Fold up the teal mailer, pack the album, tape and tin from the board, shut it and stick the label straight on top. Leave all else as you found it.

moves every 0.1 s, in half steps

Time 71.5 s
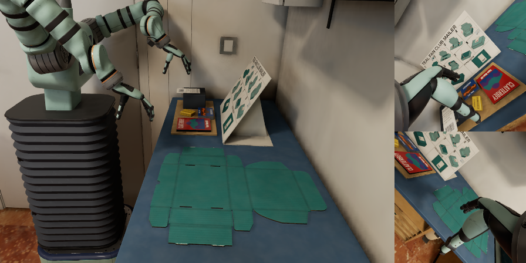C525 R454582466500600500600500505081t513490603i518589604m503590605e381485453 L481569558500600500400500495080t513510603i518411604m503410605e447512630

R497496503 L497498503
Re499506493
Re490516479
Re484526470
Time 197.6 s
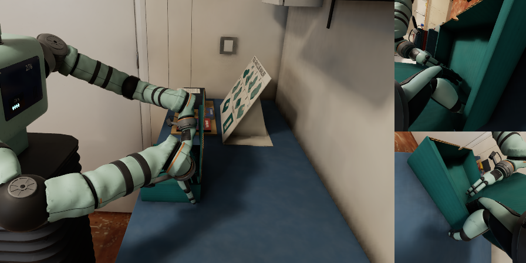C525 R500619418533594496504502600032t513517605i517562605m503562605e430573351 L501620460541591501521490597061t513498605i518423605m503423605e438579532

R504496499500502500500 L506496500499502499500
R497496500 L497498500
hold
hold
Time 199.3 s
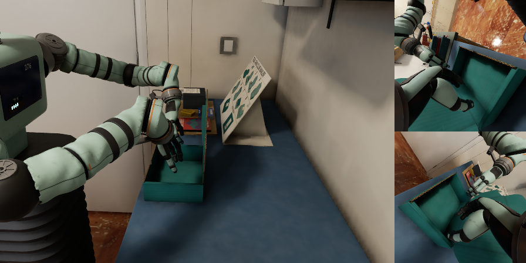C525 R487596425532595496511500599039t512514605i517566605m503565605e430562345 L488596465539592500512495599042t513488605i518434605m503432605e436570544

R493476586513522507500 L490482586484470513500t501483497i500511498m500504499
R504488598514526508500 L499494589484468513500t500499500i499500500m500502500
R507494598514528508500 L500496588486468511500i500497500
R506496596513528507500 L497496585486468511500
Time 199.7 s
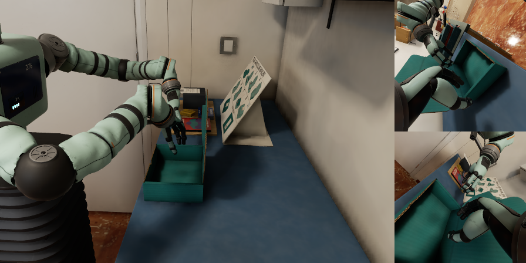C525 R488595446525597500531492595039t512514605i517566605m503565605e437563357 L487596485531595498487507599036t513484605i517436605m503434605e425569559

R504496595513528507500 L496496586486468511500
R504496595514526506500 L496496586486468511500t500502500
R506498596514526506500 L497496585486466511500
R507498595514528506500 L499496583486466511500e450492532
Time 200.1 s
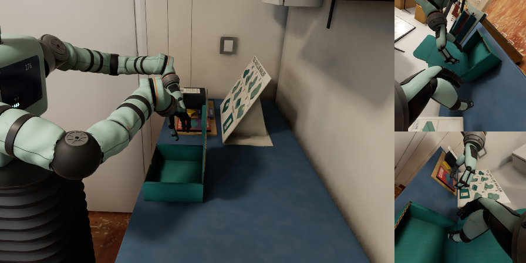C525 R489595468520598504550486586039t512514605i517566605m503566605e443565375 L487595504524597494462515591040t513487605i518434605m503434605e413566570

R506496593514528506500 L499496583486468511500
R506496593514528506500 L497496585486468511500
R506498593514528506500 L497496585486468511500
R506496593514528506500 L496494583486468511500
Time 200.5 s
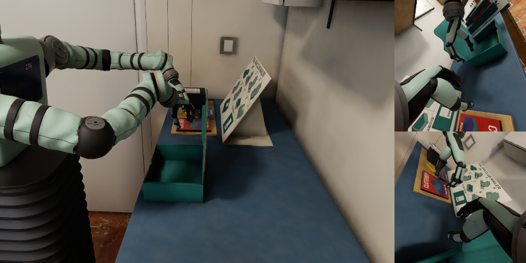C525 R491595489515598510567482572039t512514605i517566605m503566605e444566396 L486595523517598487440521577040t513487605i518434605m503434605e401562577

R504496586511526506500 L496496578489470511500
R501496552508516503500 L499496547494480506500
R499498516 L499496513
hold
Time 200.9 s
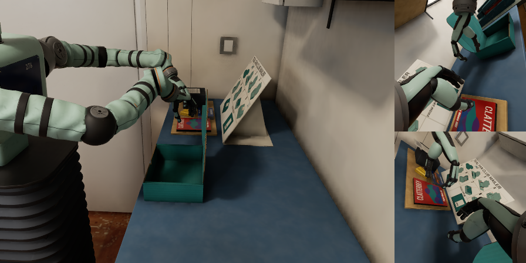C525 R491595499514598514575480564039t512514605i517566605m503566605e442565408 L486595532515598485430522568040t513487605i518434605m503434605e396559579

hold
hold
hold
hold
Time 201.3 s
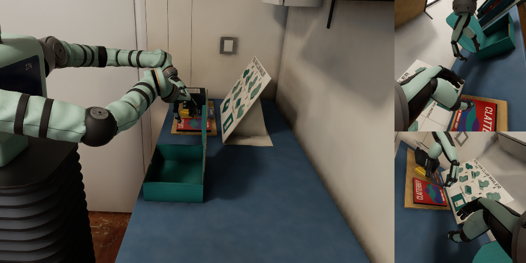C525 R491595499515598514574480564039t512514605i517566605m503566605e442565408 L486595531515598485430522568040t513487605i518434605m503434605e396559579

L497496497
hold
hold
L497496497
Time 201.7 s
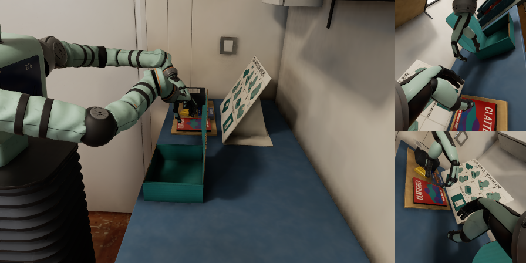C525 R492595499515598514574480564039t512514605i517566605m503566605e442565408 L486595531515598485430522568040t513487605i518434605m503434605e396559579

hold
B502504500
B506514499
B512527498
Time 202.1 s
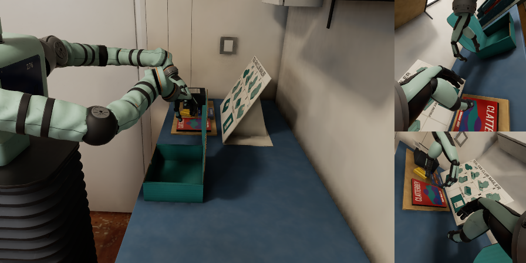C525 R493594501515598514574479563039t512514605i517566605m503566605e443565411 L488594533516598486431521569040t513487605i518434605m503434605e397559582

B518539497
B521547497
B522548497
B520544497
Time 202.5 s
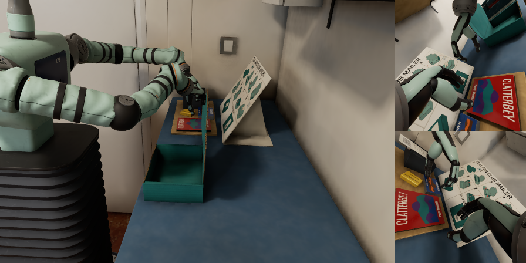C525 R504596522514598513575481563039t512514605i517566605m503566605e452565429 L500596555515598484431522569040t513487605i518434605m503434605e408559600

B516535498
B510522499
hold
hold
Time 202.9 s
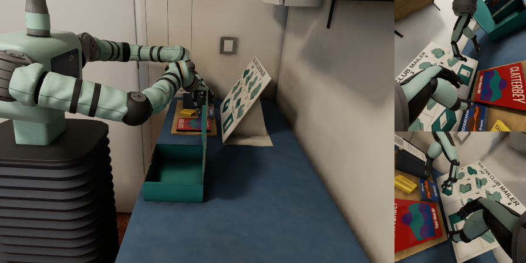C525 R508595529515598513575480563039t512514605i517566605m503566605e457565437 L503595561515598485431522569040t513487605i518434605m503434605e413559610

L493492493500500500500
L499498501
hold
hold
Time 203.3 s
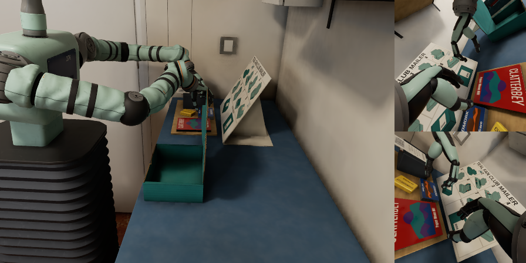C525 R508595528515598513575480563039t512514605i517566605m503566605e457565438 L503595561515598484431522569040t513487605i518434605m503434605e413559610

hold
hold
R501540499 L500540492
R507586504 L504586490
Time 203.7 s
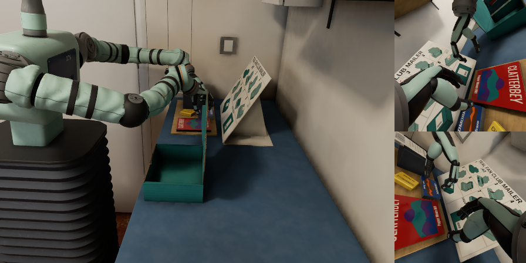C525 R508601528515598514575480563039t512514605i517566605m503566605e456567439 L503602560515598484431522569040t513487605i518434605m503434605e414562609

R508594508500498500500 L506594494500498500500
R504578507e487516518 L504578496
R500558506e494502517 L499558493
R497540506e496494518 L496540487
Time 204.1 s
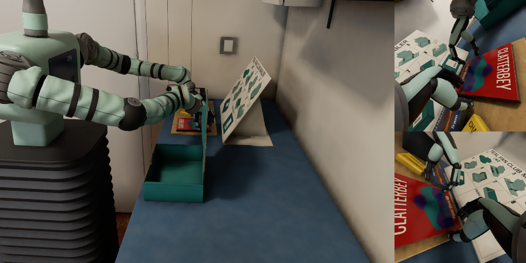C525 R510618531515598513575480563039t512514605i517566605m503566605e453571443 L504618559515598484431522569040t513487605i518434605m503434605e414573605

R496520510e496488524 L497520483
R496504516e496484527 L496504479
R499504521t503500500e494488531 L499506476
R500504523e491490531 L503506477t505498500
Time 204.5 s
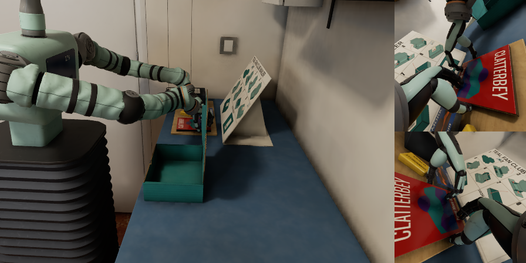C525 R509619534515598513575480564044t505509604i517566605m503566605e453568448 L504619555515598485431521569045t506492604i518434605m503434605e415575604

R500504517t509504501e493494521 L501506484t508495500
Rt512507501 Lt510491501
Rt511512500i500495499m500497499 Lt512489501
Rt510526497i500486497m500493498 Lt513487501
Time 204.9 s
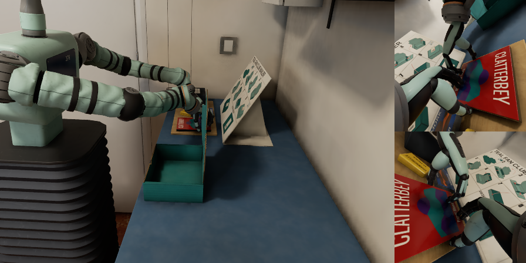C525 R510619535514598512574481564044t503507603i517563605m503564605e452566450 L504619554515598486431520569047t505494604i518434605m503434605e416574604

Rt511540491i500478495m500488497 Lt515486500
Rt511541489i500481494m500490497 Lt516484500
Rt512531492i500491498m500492499 Lt517483499
Rt512518497i500502502m500497501 Lt518482499
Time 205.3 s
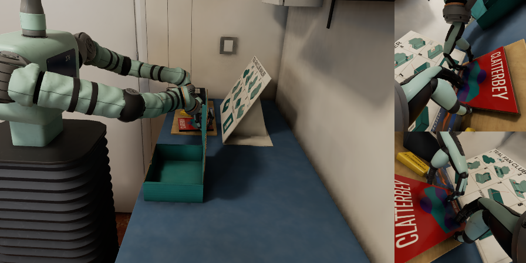C525 R510619534515598513575480563017t501520603i518545600m503554602e453567449 L504619554515598486431520570047t506494604i518434605m503434605e416574604

Rt512510499i500508504m500502502 Lt519480499
Rt512506500i500510504m500504502 Lt520479498
R494496508t512503501i500513504m500505502 L497498489t520478498
R496482507t512502501i500513504m500505502e506482506 L497486489t521477497
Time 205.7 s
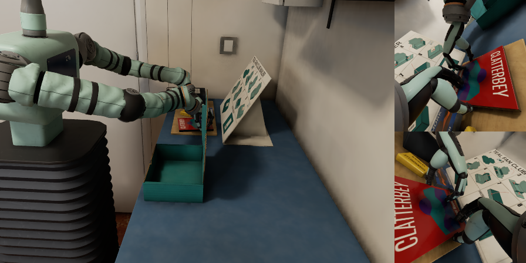C525 R510619535515598513575480564027t500515603i517551603m503557604e453567449 L504619555514598486431520570046t511493605i518434605m503434605e416574604

R496458507t512502501i500511503e514460500 L499462487t520476496
R490428507t513504501i500506501m500502501e518442496 L499428487t514475495
R486412503t515505502i500507501m500505501e518442490 L497410486t509474495
R486410494t518506502i500507501m500506501e517448483 L496408479t508473495
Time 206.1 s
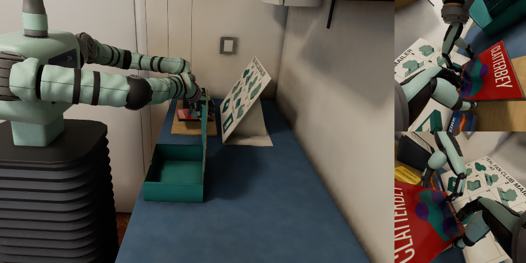C525 R510604534515598513574480564043t497507603i517562605m503562605e457556446 L504605554515598486431521569044t520491605i518434605m503434605e416567607

R484422479t521509501m500505500 L493420462t507473495
R482440453t524512501 L489438438t505474494
R479462434t526515501 L487458417497500500500t504474494
R476480422503502503500t528518500e511506418 L485478405t505474494
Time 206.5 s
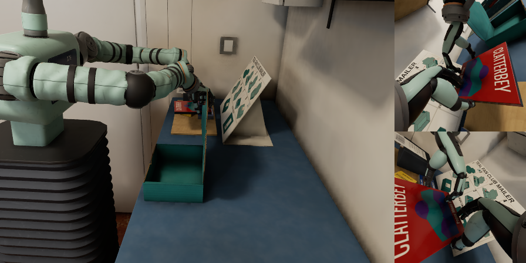C525 R508594521516598513574480564049t502504603i517565606m503566605e462550431 L502594541515598486432520570041t515488605i518434605m503434605e420561607

R473492419t528520499 L483490401t506475494
R475496421501504501500t528522498 L480494401t508475494
R473496422t527524497 L479494400496500499500
R473496422t526526496 L479494400
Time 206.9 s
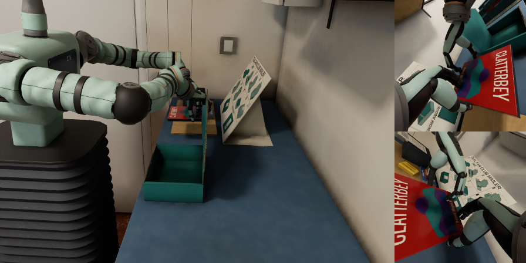C525 R504594502516598513575479563049t508504604i517565606m503566605e462552411 L498594522515598486432521570042t508489604i518434605m503434605e428565602

R476496422t525528495 L480496398t514474494
R477496421t525529494 L480496398497500500500t516473494
R476496422503504503500t524530494 L480496398t517472494e551540438
R476496422t524530493 L480496398t518471493
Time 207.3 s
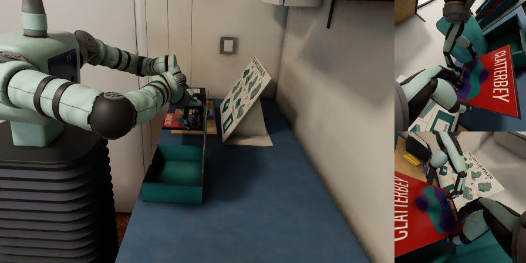C525 R500595482516598513575480563044t510509604i517565606m503566605e457552392 L495595503515598486432521571044t507491604i518434605m503434605e438572592

R475494424t524529492 L480494398t518469493
R475496424t524529492 L479494397497500500500t519468492
R475496424503504503500e459486434 L479496397t520467492
R476496425t524528491e455482438 L480496398494500500500
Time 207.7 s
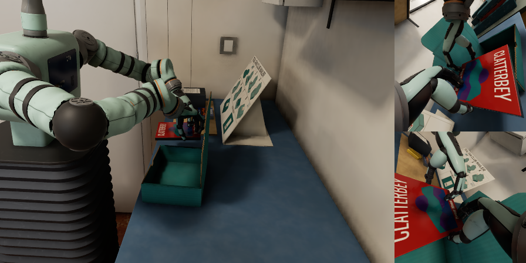C525 R497595462516598512576480562041t510512604i517565606m503566605e447549375 L491595484514598486433520571046t509493604i518434605m503434605e448576577

R475498426e451484442 L480494398t520466492
R475496426t525527491 L480494398
R475498426t525526492 L480496398
R476496428503504503500t525525492 L480496398497500500500t519465491
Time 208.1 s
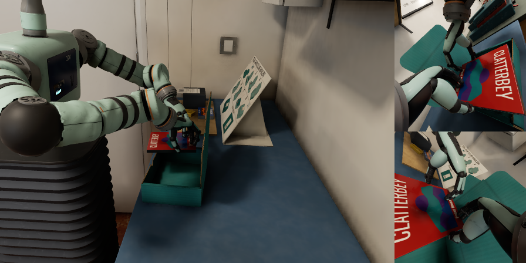C525 R493595443516598512576480562040t510513604i517565606m503566605e434544361 L487595464514598485434520572048t511495605i518434605m503434605e454579560

R479496445 L483494418
R484496482t525524493 L490494453496498499500
R492496508
R494494520503504500500t525523493
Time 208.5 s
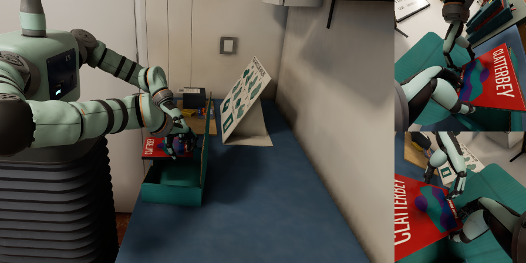C525 R491595436515598512576481562040t510513604i517565606m503566605e427541356 L486595457514598486434520573049t513496604i518434605m503434605e457580551

Lt516462491
Rt525522493
Rt525522494 Lt515462491
R500504508504508501500 L510502482497504500500
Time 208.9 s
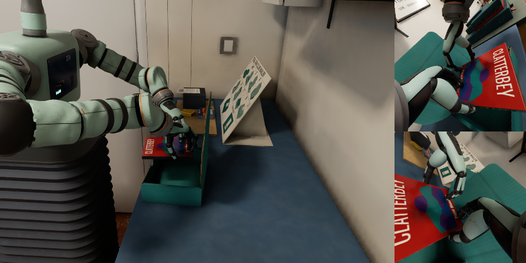C525 R492595436516598512577480561040t510513604i517565606m503566605e427541356 L486596457514598485435521573049t513496604i518434605m503434605e457580551

R520520494504522501500t525522494 L538518470496518501500
R528536489503530500500t525522494 L551536466496522501500t514462490
R520548497503522500500 L538546473494516500500
R507552507503514500500 L517550480496508499500
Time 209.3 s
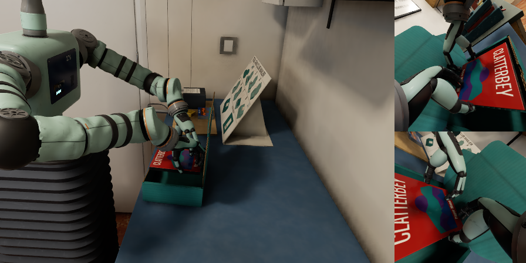C525 R497605431517598510585481549041t510512605i517565606m503566605e427547357 L495605453511598484446520582047t513494604i518434605m503434605e457580549

R499552516 L503552486
R496550518 L496550490t514464491
R496550518t525523494 L494548489
R496544518t524523494 L494542489t513465491
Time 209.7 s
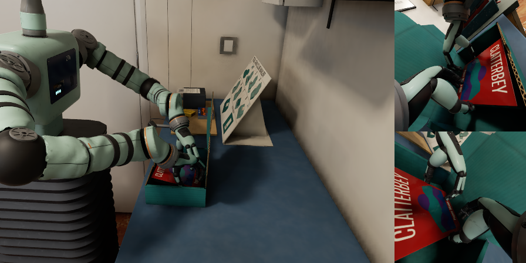C525 R497617430517598509586481548041t510512605i517565606m503566605e427556358 L495617453512598484447520582046t513493604i518434605m503434605e454585549

R496530518 L494530489
R496518518t524522494 L494516489t513466492
hold
R496500513 L499502496
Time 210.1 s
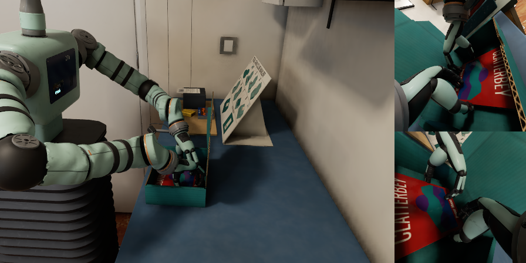C525 R497620430517598509585480548039t510514604i517565606m503566605e427559359 L495620453512598484447520582046t512493604i518434605m503434605e452587548

R494498500e499496496 L503500508t514467493
R490496487 L506496520t514469493
R490492482t520517494 L506494525t511472493
R492490483t515512495m500499500 L503492523t508477494m500501500
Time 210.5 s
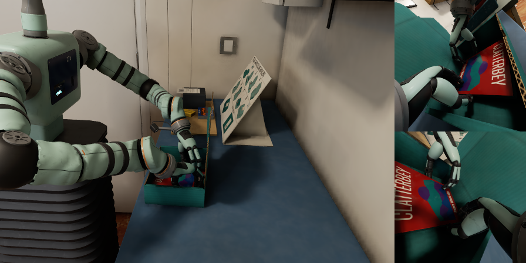C525 R496620426517598510586480547029t525525603i518567606m503566605e425556356 L497620458512598483447521582031t521477603i518433605m503433605e452587553

R494492494t509508496 L500494511t505484495
R496494501t504503498i500498499 Lt502490497i500502500m500502500
Rt501499500 Lt501494498
Rt499497501 Lt499497499i500503500
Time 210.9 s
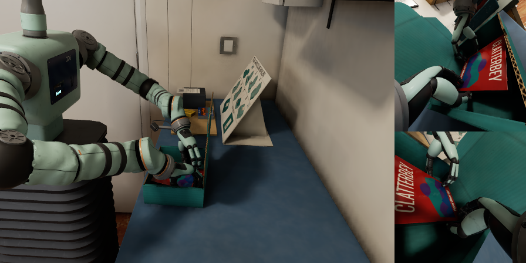C525 R495620425517598510586480547027t526525602i517565605m503566605e424556356 L497620458512598482447522582027t521473602i518433605m503434605e452587554

Rt497495501 L499498501t498499500
Rt496493501 Lt496502500i500503500
Rt495493501i500501500 Lt495505501i500501500
Rt491493501 Lt494510502i500499500
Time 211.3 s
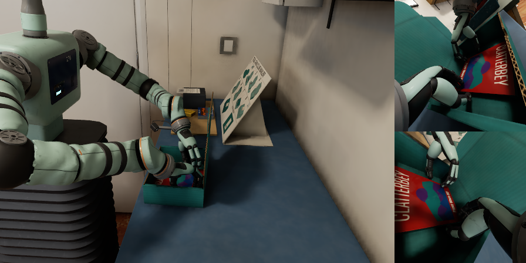C525 R495620425517598510586480547035t521518604i517565605m503566605e424556356 L497620458512598482446521582027t517476603i518436605m503435605e452587554

Rt491495501 Lt495511502m500499500
Rt493496501i500500501 Lt497510501
Lt498508501
Lt498506500
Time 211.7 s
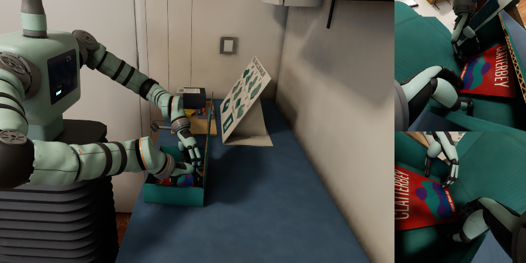C525 R495620425517598510586480547040t513513605i517565606m503566605e424556356 L497620458512598482446521581040t513487605i518435605m503434605e452587554

Rt499499500i500501500m500501500 Lt499505500
R497472503t499494500i500507500m500506500 L497472503t499509499i500494500m500494500
R499440501t500488500i500512500m500512500 L497440503t500515499i500489500m500489500
R499418501t500486500i500514500m500514500 L499420501t500517499i500484500m500484500
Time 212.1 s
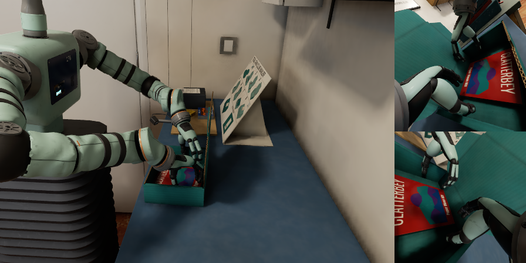C525 R495612425517598510586480547056t513505605i518574606m503574605e424552355 L497612459512598482446521581059t512499604i518427605m503427606e453584554

R497408503m500511500 L499410501t501515499i500485500m500483500
R499422499499490499500m500508500 L493428533500490503500t501508500
R500444492497476494500 L486456574503476506500i500494499
R501456487496468490500 L482476598504470507500
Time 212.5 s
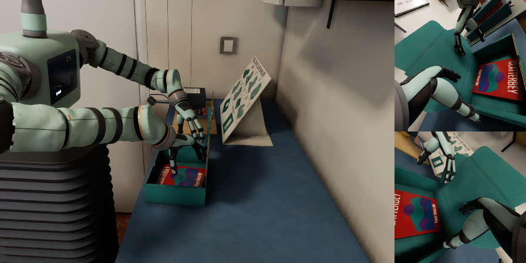C525 R496597424519598511579478557072t513498605i518581606m503583605e422540353 L495599469511598485437519575080t513509604i518413605m503413606e456577561

R501458487496468490500m500500499 L480480605504468507500
R500458486497468492500m500498500 L483482605504468507500
R500458486496468490500 L490484603504470507500
R503460486496468490500 L497490605504472507500
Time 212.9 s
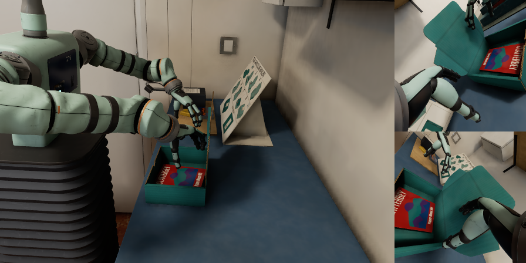C525 R496588420524596513562475575071t513498605i517581606m503582605e418532352 L492595491510599489420514559080t513509604i518412605m503412606e450574577

R503460486494468492500m500499500 L504494603504474507500
R501460487496468490500 L513498603503476506500
R499460487497466492500e500504497 L520500605503480506500
R500460486497466492500 L524502603504480504500
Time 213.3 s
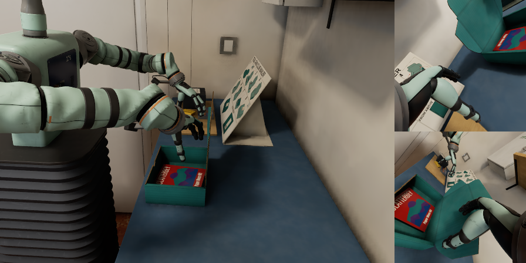C525 R497580417526595516540474588071t513498605i517581606m503581605e417532352 L496595514507599493411510545080t513509604i518412605m503412606e440568592

R500458486496468490500 L524502603504480504500
R500460486496468490500 L523502602503480506500
R500458486496468490500 L524500600501482504500e460480534
R500460486496468490500 L524502600503482503500
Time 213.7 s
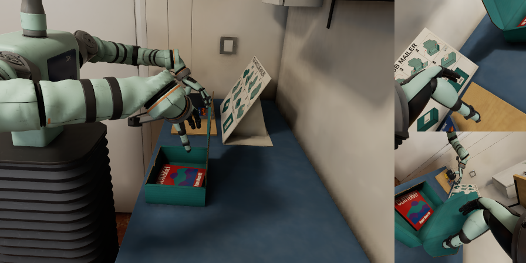C525 R498572414529593520515475596071t513498605i517581606m503581605e417533352 L502596536505600495405506531080t513509604i518412605m503412606e430562601

R501460487497468492500 L524502600504480504500
R503460486496468493500 L524500600504480504500
R501460484494468492500e525518511 L524502600503480503500
R501460484496468490500 L524502600503480503500
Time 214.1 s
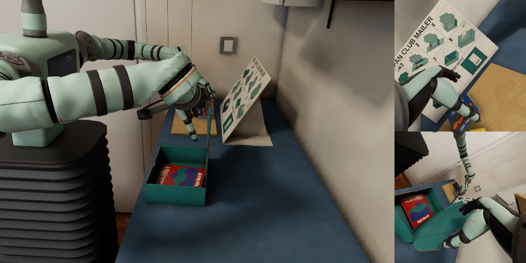C525 R498563411530592525489478597071t513498605i517581606m503581605e422534354 L507597558502600497401503517080t513509604i518412605m503412606e423556606

R501460484496468490500e534522517 L524502600504482504500
R501460487494468492500e542540523 L524500600504482504500
R500462486494468492500e551556531 L523500599503480503500
R500474489497478494500e542548528 L516500569501486501500
